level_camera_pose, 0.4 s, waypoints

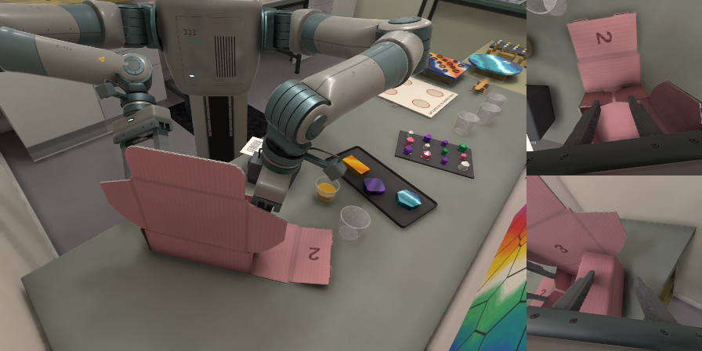R -209 453 424, 21 64 -74, -84 50 19, 80. L 13 469 371, -17 98 3, -22 -1 -98, 57. Base. Camera 550, 3 68 73, 100 -5 0
R448613356521564426416550519080 L503617343483598503478499402057 B500500500

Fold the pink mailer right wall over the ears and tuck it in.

R454619354512565425410540520050 L503620343483599504478500402058
